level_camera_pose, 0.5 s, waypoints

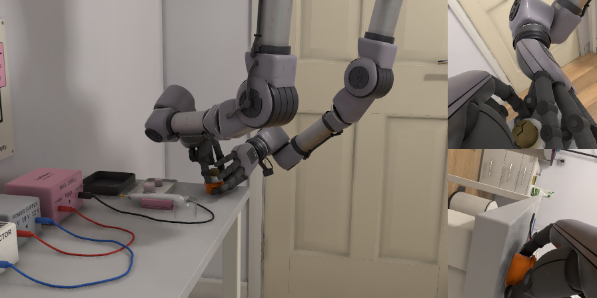R -27 437 1466, -90 41 -15, 14 -4 -99, 68, tips 20 36 125, 24 86 126, 5 153 102, -20 145 97, -43 116 92. L -25 411 1455, 19 98 -7, -32 0 -95, 31, tips 13 -14 124, 23 -76 125, 5 -44 64, -12 -42 56, -28 -39 52. Base. Camera 455, 0 23 97, 100 0 0
R493609616410541485514496401068t500500500i500500500m500500500r500500500l500500500 L494603614519598493468500405031t500500500i500500500m500500500r500500500l500500500 B500500500

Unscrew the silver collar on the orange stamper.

R493609617410541485514496401054t502519494i498481498m500499501l500501499 L495602614505598480402500478031t502500500i500499500m500501510r500502509l500502507
